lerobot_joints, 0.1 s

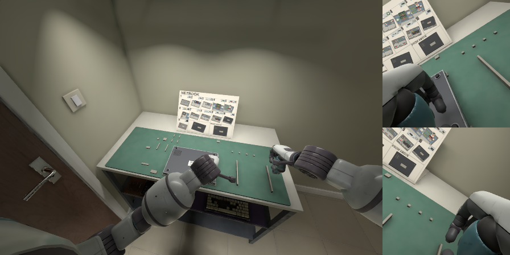R joints 57 67 -66 124 31 -64 65, 596 -279 143, 7 0 -100, 100 0 7, 4, tips 24 41 133, 26 76 135, 9 54 93. L joints 23 17 -40 123 -2 -93 44, 524 2 69, 0 -4 -100, -100 0 0, 11, tips 24 -36 133, 26 -80 136, 9 -54 93. Torso joints 554. Base. Head 13 41. Camera 130 19 722, 74 17 -65, 22 -98 0
{"right_j1.pos": 57.2, "right_j2.pos": 67.0, "right_j3.pos": -66.5, "right_j4.pos": 124.1, "right_j5.pos": 30.9, "right_j6.pos": -63.9, "right_j7.pos": 65.1, "right_grip.pos": 3, "right_thumb_x.pos": 24.0, "right_thumb_y.pos": 41.0, "right_thumb_z.pos": 133.5, "right_index_x.pos": 26.4, "right_index_y.pos": 76.0, "right_index_z.pos": 135.3, "right_middle_x.pos": 8.7, "right_middle_y.pos": 54.3, "right_middle_z.pos": 92.7, "left_j1.pos": 22.7, "left_j2.pos": 17.1, "left_j3.pos": -39.6, "left_j4.pos": 123.2, "left_j5.pos": -2.0, "left_j6.pos": -92.8, "left_j7.pos": 43.9, "left_grip.pos": 9, "left_thumb_x.pos": 24.0, "left_thumb_y.pos": -36.2, "left_thumb_z.pos": 133.2, "left_index_x.pos": 25.9, "left_index_y.pos": -80.5, "left_index_z.pos": 135.6, "left_middle_x.pos": 8.8, "left_middle_y.pos": -54.2, "left_middle_z.pos": 92.8, "t1.pos": 553.8, "forward.pos": 0.0, "left.pos": 0.0, "turn_left.pos": 0.0, "pan.pos": 12.8, "tilt.pos": 40.9}

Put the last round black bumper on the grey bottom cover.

{"right_j1.pos": 57.3, "right_j2.pos": 67.0, "right_j3.pos": -66.4, "right_j4.pos": 124.3, "right_j5.pos": 30.9, "right_j6.pos": -64.0, "right_j7.pos": 65.1, "right_grip.pos": 3, "right_thumb_x.pos": 24.1, "right_thumb_y.pos": 40.2, "right_thumb_z.pos": 133.5, "right_index_x.pos": 26.1, "right_index_y.pos": 75.3, "right_index_z.pos": 135.2, "right_middle_x.pos": 8.7, "right_middle_y.pos": 54.3, "right_middle_z.pos": 92.2, "left_j1.pos": 23.8, "left_j2.pos": 19.0, "left_j3.pos": -37.7, "left_j4.pos": 126.5, "left_j5.pos": 0.8, "left_j6.pos": -95.7, "left_j7.pos": 43.0, "left_grip.pos": 18, "left_thumb_x.pos": 24.0, "left_thumb_y.pos": -28.7, "left_thumb_z.pos": 133.7, "left_index_x.pos": 25.3, "left_index_y.pos": -86.9, "left_index_z.pos": 135.1, "left_middle_x.pos": 8.8, "left_middle_y.pos": -54.3, "left_middle_z.pos": 92.4, "t1.pos": 553.1, "forward.pos": 0.0, "left.pos": -0.1, "turn_left.pos": 0.0, "pan.pos": 12.8, "tilt.pos": 40.9}
